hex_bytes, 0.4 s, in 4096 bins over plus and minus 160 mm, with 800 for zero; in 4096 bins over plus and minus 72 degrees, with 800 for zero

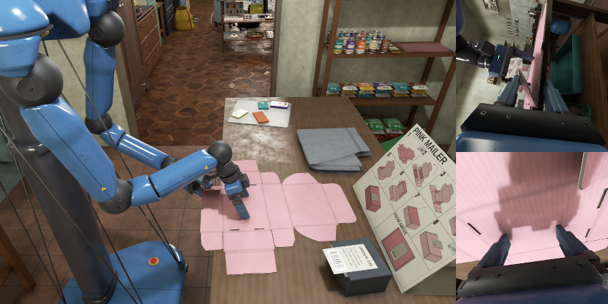R 39 752 789, 34 94 -1, 2 0 100, 94. L -85 762 872, 73 0 -69, 0 100 0, 50. Base. Camera 1571, -1 56 83, 100 2 0

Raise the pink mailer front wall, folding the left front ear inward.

8037FB7F57F78088200007FF81880A7F17FF807FF4800800800
